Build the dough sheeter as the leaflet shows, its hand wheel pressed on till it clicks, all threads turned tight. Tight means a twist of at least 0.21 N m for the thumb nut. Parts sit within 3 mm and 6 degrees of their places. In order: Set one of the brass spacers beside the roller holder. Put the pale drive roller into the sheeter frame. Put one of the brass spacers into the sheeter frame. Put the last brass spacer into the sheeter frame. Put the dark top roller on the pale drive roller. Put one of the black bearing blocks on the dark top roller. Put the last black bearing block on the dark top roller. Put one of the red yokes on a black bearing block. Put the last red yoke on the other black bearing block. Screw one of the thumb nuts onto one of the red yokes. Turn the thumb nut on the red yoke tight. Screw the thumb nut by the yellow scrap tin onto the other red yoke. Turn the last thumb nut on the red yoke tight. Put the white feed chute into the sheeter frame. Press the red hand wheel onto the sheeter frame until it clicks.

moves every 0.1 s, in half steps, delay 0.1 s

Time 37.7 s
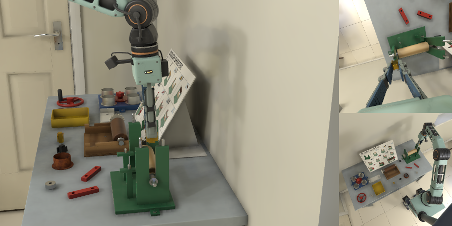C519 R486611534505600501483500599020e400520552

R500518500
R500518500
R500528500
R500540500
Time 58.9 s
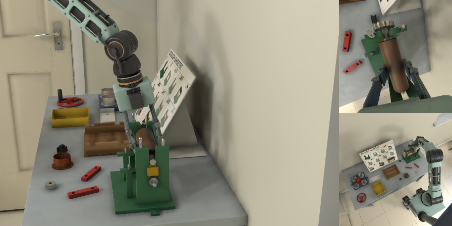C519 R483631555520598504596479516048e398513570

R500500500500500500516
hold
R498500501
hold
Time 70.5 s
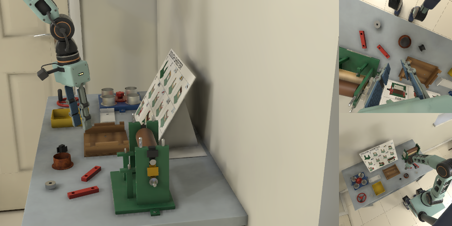C519 R428629598509599506426503567040e368492577

R428544582498476507500
R436544575497480505500
R448546561499484504500
R468542538499488504500
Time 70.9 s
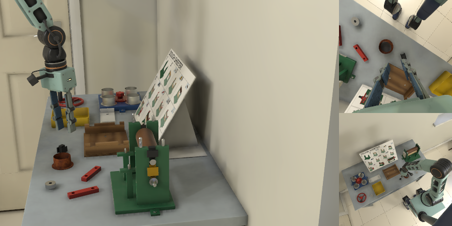C519 R413639614504600504416501554040e372495586

R485536518
R494524506
R498512501
hold
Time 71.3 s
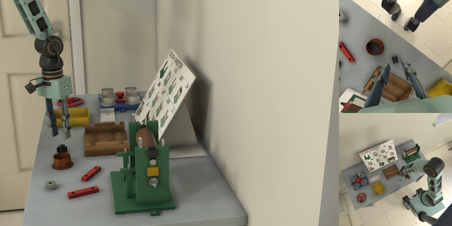C519 R409645618502600504414500551040e377497589

hold
hold
hold
R499512498
R501526496500502500500
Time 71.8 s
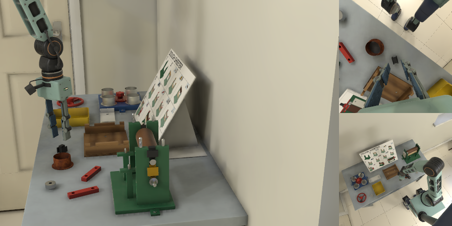C519 R410646618502600504414500551040e377498589

R501534496
R499536498
R498532501
R500522500500500500460
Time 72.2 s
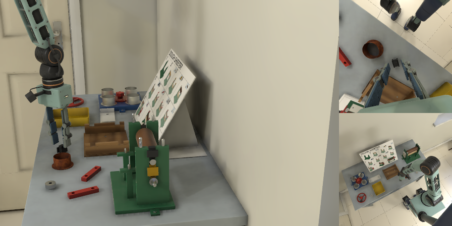C519 R409653617502600504414500551040e383502593

R500510500
hold
hold
hold
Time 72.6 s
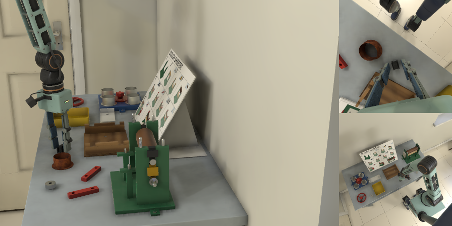C519 R409655617502600504414500551039e384503594

hold
hold
hold
R500498500
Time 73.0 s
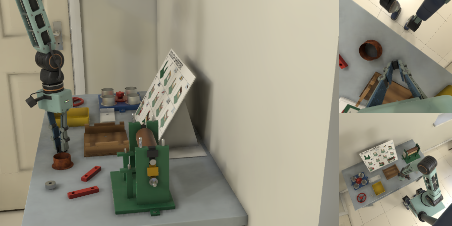C519 R409655617502600504414500551020e384503594

R500482500
R502460499
R505432496500502500500
R515410489500506500500
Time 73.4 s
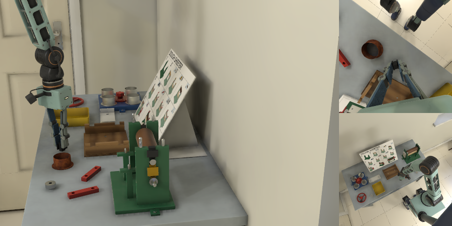C519 R410649617502600504414500552020e378498589

R535400478500514500500
R557404467500520500500
R578418456501526502500
R592434445501532502500
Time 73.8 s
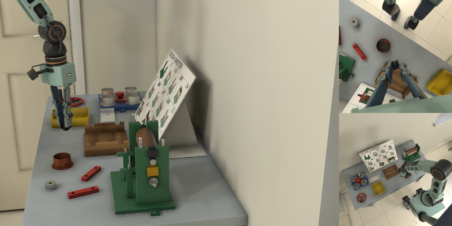C519 R419628612503600504421500561020e366491581

R599448441500536500500
R601452442499536498500
R599454443497534499500
R601452440499536498500
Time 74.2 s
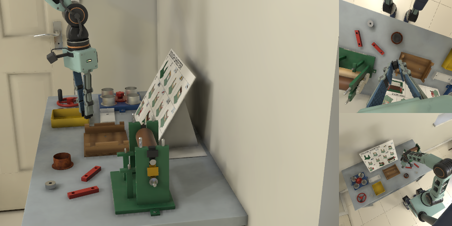C519 R440617600504600503439500579020e372494577

R599454441499536498500
R597454442499536498500
R599452441499536498500
R595456444499534498500
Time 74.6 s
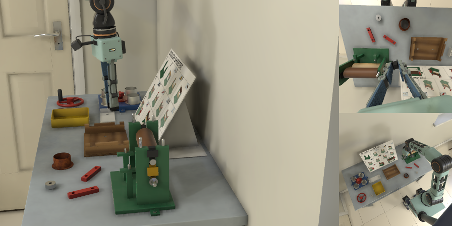C519 R461606587504600502462500593020e381499575

R581470453499530498500
R566486462499524498500
R538508480499512498500
R517520493
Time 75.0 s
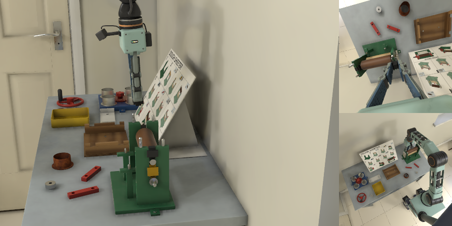C519 R477601578505600501482500598020e391506573

R504518499499502498500
R501508502
R498502501500500500500
hold
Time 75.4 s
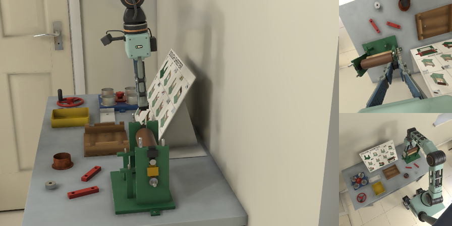C519 R479604578505600501483500599020e391507574

R500500500
hold
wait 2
R498516501
R498532501499500498500
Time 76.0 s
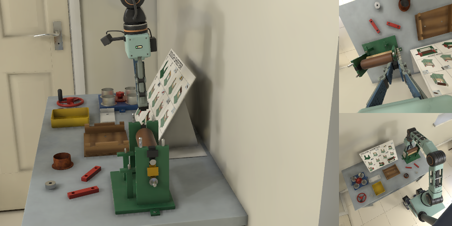C519 R478605578505600501483500598020e392507574

R498538501
R500534500
R500528500
R500524500
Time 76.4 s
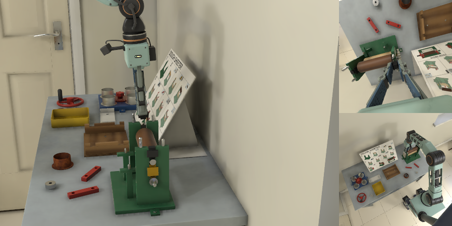C519 R478612578506600500483501598020e393508574

R500522500
R500524500
R500524500
R500520500
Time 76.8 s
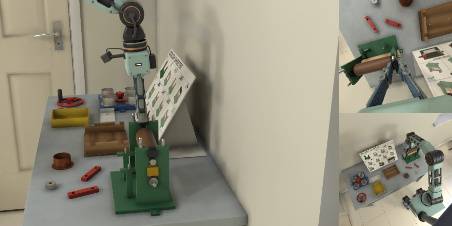C519 R478617578506600500483501599020e395510574

R498512501
hold
hold
hold
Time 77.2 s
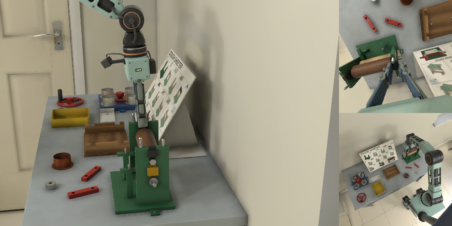C519 R478620578506600500483501599020e395510574

R501500502500500500512
hold
hold
hold
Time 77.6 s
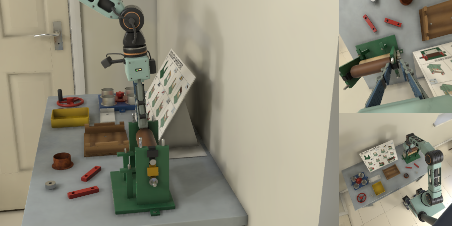C519 R478620578506600500483501599032e395510574

R499490498
R499476498
R497454499500498500500
R494430500502494499500
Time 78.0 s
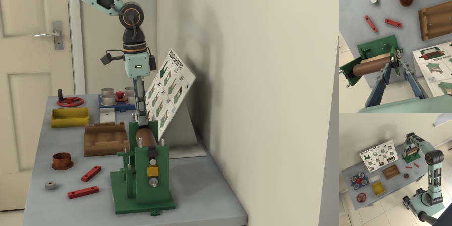C519 R478615578506600500482501598032e393509574

R475422500503480495506
R443434499504460492500
R420454500506444492500
R416474502508440491500
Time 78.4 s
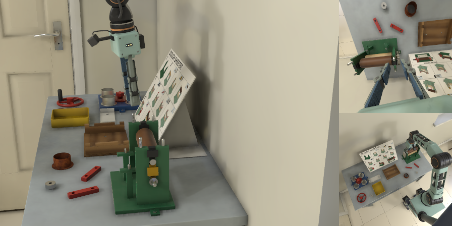C519 R467601578511599506457499590038e379498570

R422510500506442494500
R433552501506448494500
R441584500505454496500
R449596499505462496500
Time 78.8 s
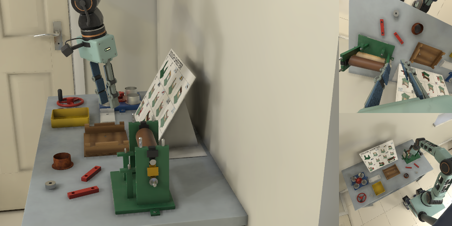C519 R452609578512598515425499567038e369493566

R452602501505466496500
R454602500505466496500
R460594500503470497500e535528453
R468584500503476497500
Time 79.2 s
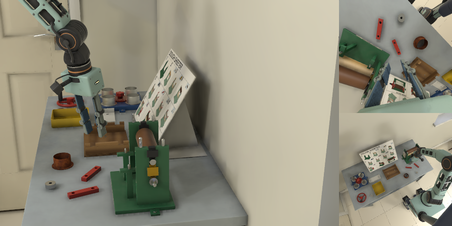C519 R442631578511597522411500546038e376498557

R475574500501482497500
R485562500501490497500
R492550501500496500500
R497536499500498500500
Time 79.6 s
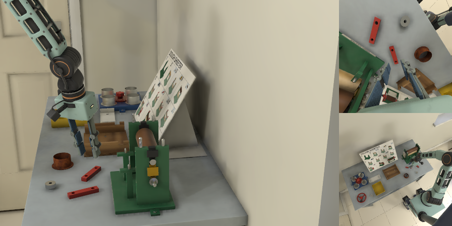C519 R438645578510597524407500538038e383505551

R500522500
R500510500
hold
hold
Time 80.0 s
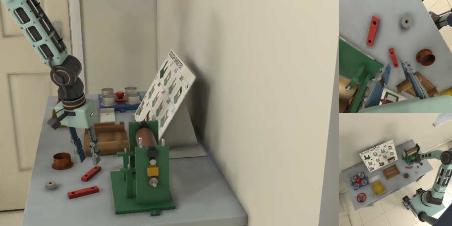C519 R438648578510597524407500537038e385507550

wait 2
R502514499
R504528499
R504536499500502500500
R502538499
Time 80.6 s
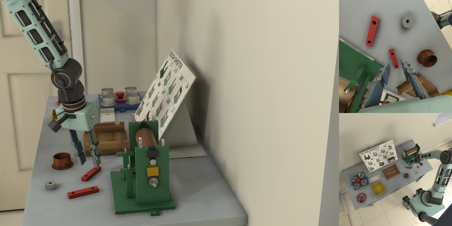C519 R439652578510597524407500538038e389510549

R500534500
R500524500500500500462
R500512500
hold
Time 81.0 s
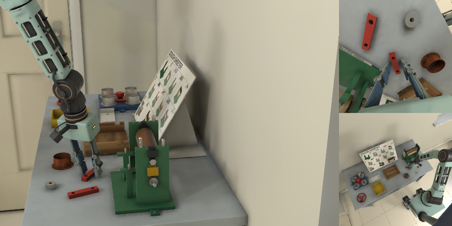C519 R439658578510597524408500538035e392513548

hold
R500500500
hold
R500496500
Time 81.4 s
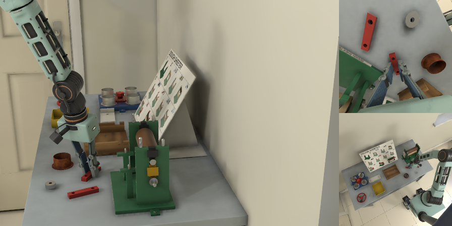C519 R439659578510597524408500538017e392513548

R500482500
R500462500
R502434499500502500500
R506408498500504500500
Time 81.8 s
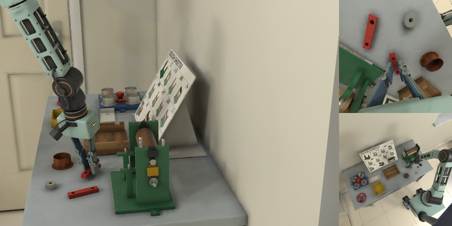C519 R439653578510597524408500538017e387508550

R513392500500510500500
R521384500500516500500
R530386501501522502500
R540386500501528502500
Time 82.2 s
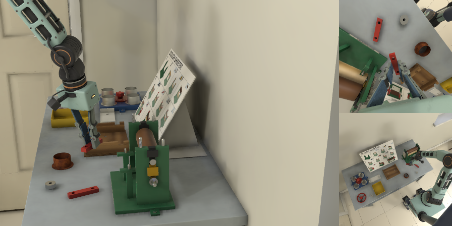C519 R442629577513597522412501547017e372496557

R546390500500532500500
R551392501502536499500
R557398501502542499500
R565414500500546500500
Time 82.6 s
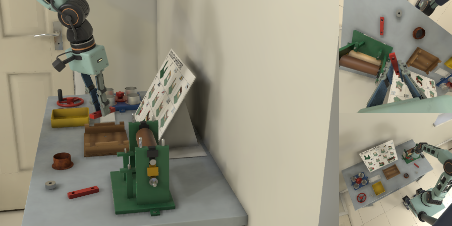C519 R453605578517597519427500568017e365491564

R575456499499554498500
R584500500501562497500
R582532501501562497500
R573542500499554498500
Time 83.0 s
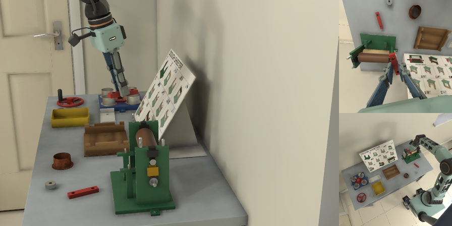C519 R469599578523597510460500592017e375495568

R546540500499536498500
R521532500499516498500
R504518499501506497500
hold
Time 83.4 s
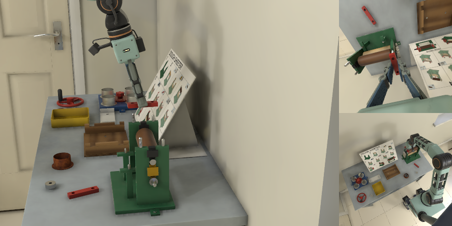C519 R478606578525597504482501598017e382499571

hold
R500500500
hold
hold
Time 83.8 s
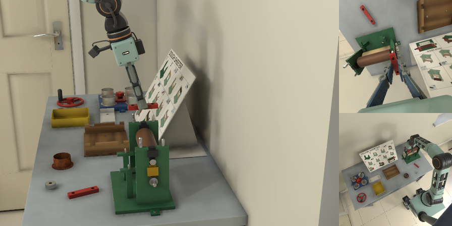C519 R478607578526597504483500598017e382499571

hold
R500508500499500503500
R499518498497502503500
R500524500
R500522500
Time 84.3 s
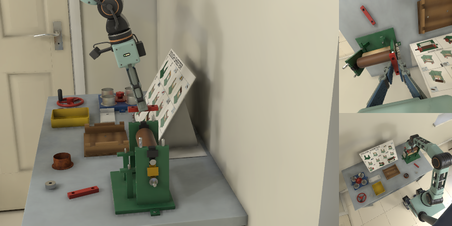C519 R478609577524597503484501599017e383501571

R500520500
R500522500
R500522500
R500518500
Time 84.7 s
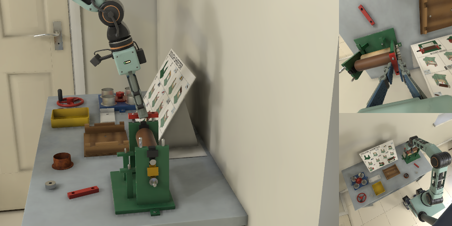C519 R478614578524597503484501599017e385502571

R498510501
hold
hold
hold
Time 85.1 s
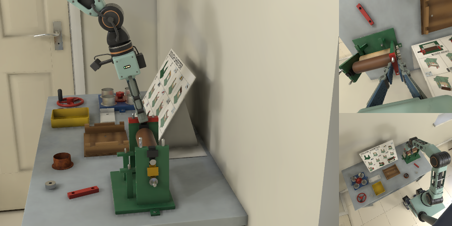C519 R478616578525597503484501599017e386502571

hold
hold
R502502499
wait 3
R500502500501500502512
hold
hold
R500500500
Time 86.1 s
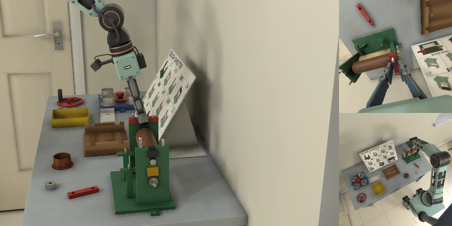C519 R478617578524597503484501599029e386503571

R500490500
R500474500
R491454492499496498500
R472440479499492498500
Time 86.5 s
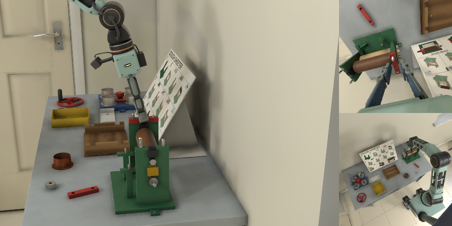C519 R478613578524597503483501599029e383501571

R447434465500488500509
R425440451500484500500
R412468442500480500500
R410506441501480502500
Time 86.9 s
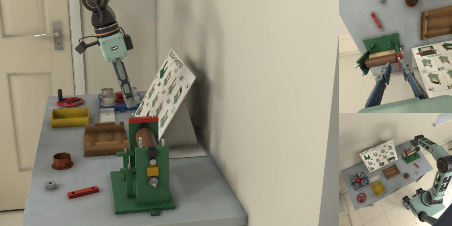C519 R465600569525597506473501596038e367492567

R420546446501482502500
R435578456501484502500
R446596463501486502500
R447604465501488502500
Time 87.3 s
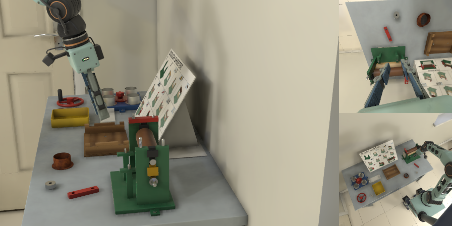C519 R449612558524597510461501592038e364491562

R452602467500490500500
R455602470500490500500
R465600477500492500500
R479590486
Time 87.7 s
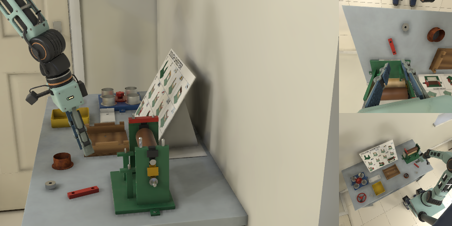C519 R439634551523597512454500589038e372497551

R487572494498498501500
R494548496
R497528499
R500512500500500500500
